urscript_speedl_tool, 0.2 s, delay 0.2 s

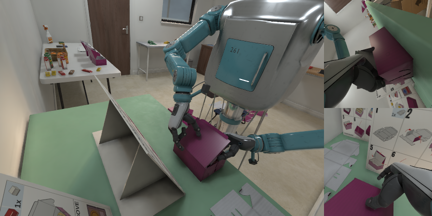R 134 352 389, 59 78 -21, -75 43 -50, 42, tips 15 8 124, 15 86 126, 6 43 74. L 228 374 355, -74 15 -65, 67 20 -71, 0, tips 15 -34 125, 17 -47 124, 7 -44 67. Base. Camera 465, 5 51 86, 99 -10 0

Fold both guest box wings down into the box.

speedl(in_tool([0.000, 0.000, 0.000, 0.00, 0.00, 0.00]), a=5) # right
rq_move(142) # right
set_thumb([0.000, 0.000, 0.000]) # right
set_index([0.000, 0.000, 0.000]) # right
set_middle([0.000, 0.000, 0.000]) # right
speedl(in_tool([0.000, 0.000, 0.000, 0.00, 0.00, 0.00]), a=5) # left
rq_move(255) # left
set_thumb([-0.003, 0.024, 0.003]) # left
set_index([0.000, -0.014, 0.003]) # left
set_middle([0.000, 0.000, -0.008]) # left
set_base([0.000, 0.000, 0.00])
